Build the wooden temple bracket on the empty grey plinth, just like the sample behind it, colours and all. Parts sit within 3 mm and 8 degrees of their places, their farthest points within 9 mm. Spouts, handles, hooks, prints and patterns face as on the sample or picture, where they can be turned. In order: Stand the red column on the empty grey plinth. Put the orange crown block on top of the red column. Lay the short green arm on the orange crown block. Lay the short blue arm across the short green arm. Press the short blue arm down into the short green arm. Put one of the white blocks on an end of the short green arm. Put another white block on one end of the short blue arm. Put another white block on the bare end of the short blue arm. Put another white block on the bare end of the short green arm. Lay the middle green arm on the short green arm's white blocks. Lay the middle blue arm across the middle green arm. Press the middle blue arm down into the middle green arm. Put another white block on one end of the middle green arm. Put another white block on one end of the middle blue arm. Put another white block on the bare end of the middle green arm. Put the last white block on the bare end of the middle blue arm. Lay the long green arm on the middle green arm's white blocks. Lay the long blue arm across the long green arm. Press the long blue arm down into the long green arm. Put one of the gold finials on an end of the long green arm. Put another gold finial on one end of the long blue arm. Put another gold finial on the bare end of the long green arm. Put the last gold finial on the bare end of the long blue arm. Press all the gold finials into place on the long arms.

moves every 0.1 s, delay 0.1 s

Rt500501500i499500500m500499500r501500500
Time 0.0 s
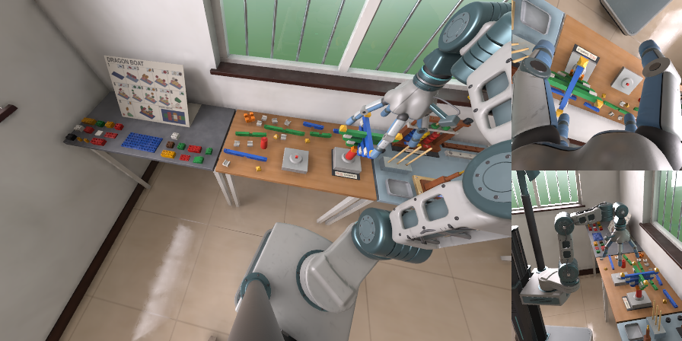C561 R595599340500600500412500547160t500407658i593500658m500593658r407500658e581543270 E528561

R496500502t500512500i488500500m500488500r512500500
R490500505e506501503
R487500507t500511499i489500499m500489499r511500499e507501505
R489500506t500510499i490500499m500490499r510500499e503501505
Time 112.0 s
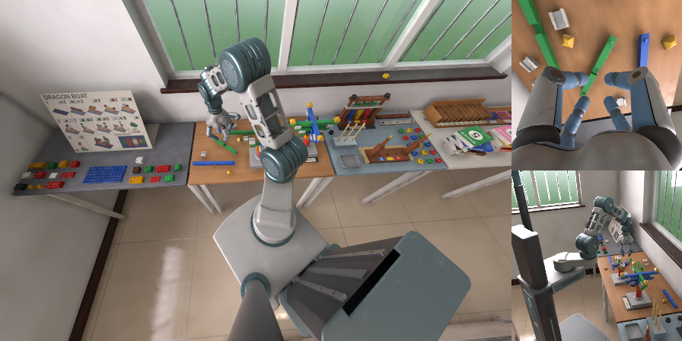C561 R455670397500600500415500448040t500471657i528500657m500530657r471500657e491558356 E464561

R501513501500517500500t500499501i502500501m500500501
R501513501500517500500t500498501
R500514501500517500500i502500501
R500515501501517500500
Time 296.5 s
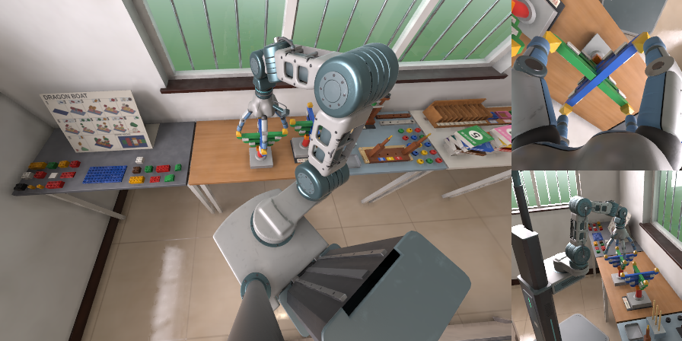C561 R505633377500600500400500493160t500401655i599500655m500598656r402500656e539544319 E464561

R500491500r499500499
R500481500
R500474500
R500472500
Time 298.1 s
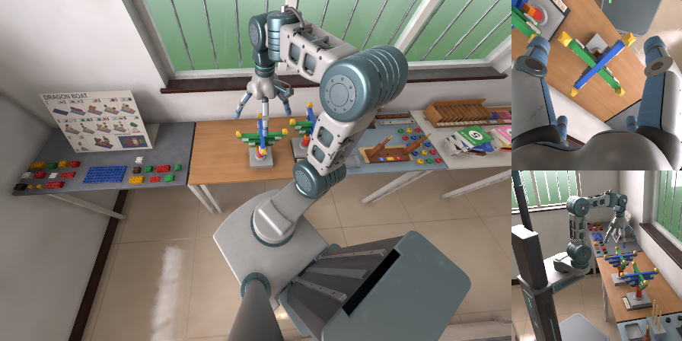C561 R505614377500600500400500493160t500401655i599500655m500599655r401500655e541543315 E464561

hold
hold
hold
hold
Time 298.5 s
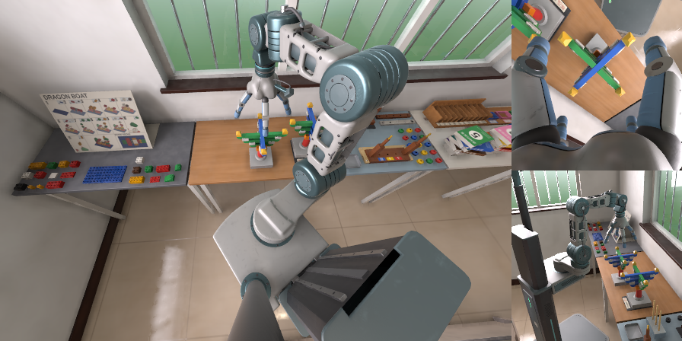C561 R505615377500600500400500493160t500401655i599500655m500599655r401500655e541543315 E464561

done
